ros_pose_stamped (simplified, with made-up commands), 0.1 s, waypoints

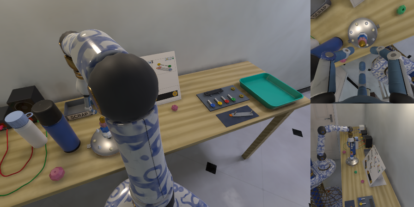R 438 -116 1126, 1 -1 -100, -100 0 -1, 45, tips 0 -31 147, 26 15 147, -26 15 147. Base. Camera -11 86 1563, 43 -57 -70, -80 -60 0
pose: {position: {x: 0.4377, y: -0.1164, z: 1.1265}, orientation: {x: -0.708, y: 0.707, z: -0.008, w: 0.002}}
gripper: {position: 0.0451}
thumb: {thumb_x: 0.0000, thumb_y: -0.0306, thumb_z: 0.1466}
index: {index_x: 0.0264, index_y: 0.0154, index_z: 0.1467}
middle: {middle_x: -0.0263, middle_y: 0.0153, middle_z: 0.1467}
base: {forward: 0.0000, left: 0.0000, turn_left: 0.000}

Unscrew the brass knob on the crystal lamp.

pose: {position: {x: 0.4377, y: -0.1164, z: 1.0865}, orientation: {x: -0.675, y: 0.738, z: -0.005, w: 0.002}}
gripper: {position: 0.0456}
index: {index_x: 0.0268, index_y: 0.0151, index_z: 0.1467}
middle: {middle_x: -0.0267, middle_y: 0.0150, middle_z: 0.1467}
base: {forward: 0.0001, left: -0.0002, turn_left: 0.000}
